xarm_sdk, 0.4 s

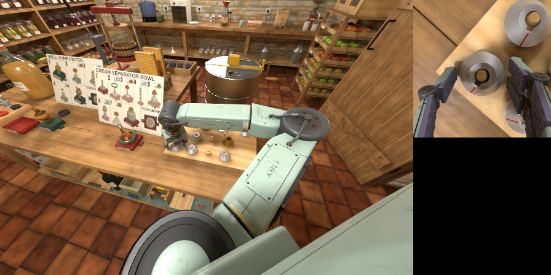R 673 -51 41, 30 3 -95, 10 -100 0, 65. Base. Head -22 48. Camera 229 -30 557, 62 -25 -74, -38 -93 0
arm.set_servo_cartesian([672.7, -50.8, 41.0, 179.9, -17.5, 5.8])
arm.set_gripper_position(463)
base.move(0.0, 0.0, 0.0)
head.move(-22.3, 48.0)

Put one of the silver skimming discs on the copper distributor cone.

arm.set_servo_cartesian([672.6, -51.0, 38.8, 179.9, -17.5, 5.7])
arm.set_gripper_position(357)
base.move(0.0, 0.1, 0.0)
head.move(-22.2, 48.0)
